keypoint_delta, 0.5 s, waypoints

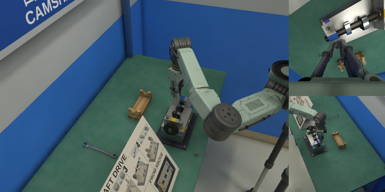R 130 797 905, 0 100 0, -73 0 -68, 19. Base. Camera 945, -2 67 74, 100 3 0

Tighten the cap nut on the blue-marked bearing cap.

R500500499459500511540500489 B500500500
